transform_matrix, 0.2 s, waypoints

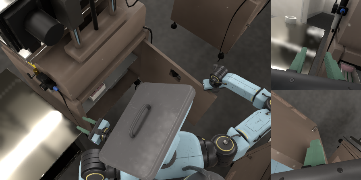R 408 -385 609, 1 -6 -100, 1 -100 6, 0. L 264 311 713, 54 82 -19, 83 -55 1, 42. Camera -146 138 1995, 40 -7 -91, -12 -99 3
right matrix: 1.000 0.012 0.008 0.408 0.012 -0.998 -0.057 -0.385 0.007 0.057 -0.998 0.609; gripper: 0.000
left matrix: 0.100 0.834 0.542 0.264 0.165 -0.551 0.818 0.311 0.981 0.007 -0.193 0.713; gripper: 0.042

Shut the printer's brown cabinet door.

right matrix: 1.000 0.028 0.007 0.348 0.027 -0.995 0.096 -0.301 0.010 -0.095 -0.995 0.609
left matrix: 0.105 0.828 0.551 0.265 0.167 -0.561 0.811 0.311 0.980 0.006 -0.197 0.712
